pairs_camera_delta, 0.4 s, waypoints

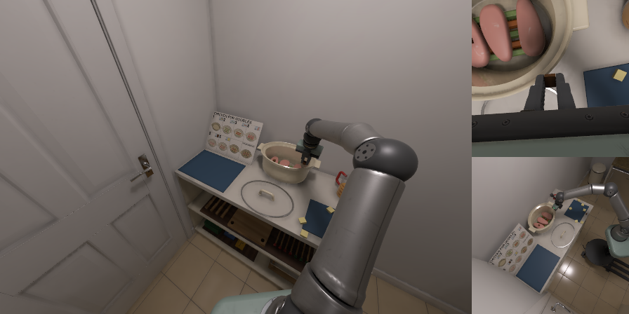R 365 25 832, 13 67 73, 79 37 -48, 15. Base. Head -5 38. Camera 739, 0 -79 -62

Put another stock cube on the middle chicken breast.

position x=-44 y=-65 z=+130 rotation rx=+0.4 ry=-4.8 rz=-3.8 grip=-2 | base forward=+0 left=+0 turn_left=+0.0 | head pan=+0.1 tilt=-0.2
